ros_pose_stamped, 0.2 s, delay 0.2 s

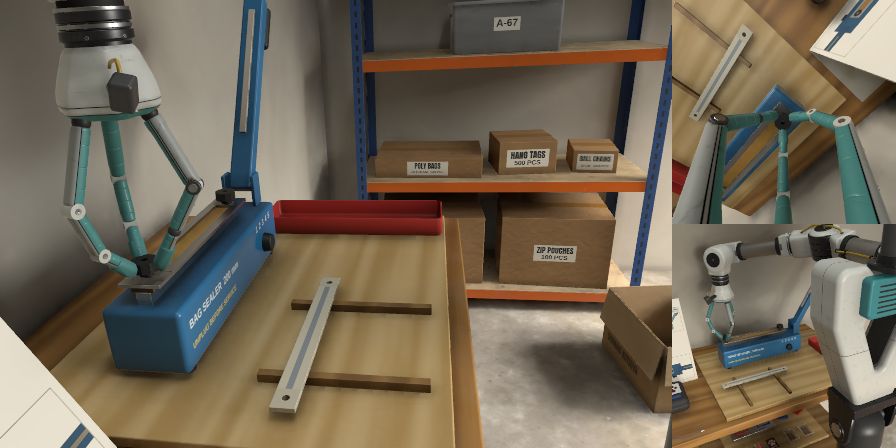R 632 112 133, 0 0 -100, 99 17 0, 19, tips 0 -16 197, 11 9 197, -16 8 199. Base. Camera 351 551 349, 18 -91 -36, -98 -17 -6
pose: {position: {x: 0.6321, y: 0.1120, z: 0.1326}, orientation: {x: 0.643, y: 0.766, z: 0.001, w: 0.001}}
gripper: {position: 0.0190}
thumb: {thumb_x: 0.0000, thumb_y: -0.0163, thumb_z: 0.1975}
index: {index_x: 0.0109, index_y: 0.0085, index_z: 0.1973}
middle: {middle_x: -0.0157, middle_y: 0.0077, middle_z: 0.1987}
base: {forward: 0.0000, left: 0.0000, turn_left: 0.000}

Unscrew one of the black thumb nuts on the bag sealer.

pose: {position: {x: 0.6317, y: 0.1106, z: 0.1336}, orientation: {x: 0.637, y: 0.771, z: 0.001, w: 0.000}}
gripper: {position: 0.0144}
thumb: {thumb_x: 0.0000, thumb_y: 0.0006, thumb_z: 0.1915}
index: {index_x: -0.0087, index_y: -0.0047, index_z: 0.1884}
middle: {middle_x: 0.0076, middle_y: -0.0071, middle_z: 0.1887}
base: {forward: 0.0000, left: -0.0002, turn_left: 0.000}
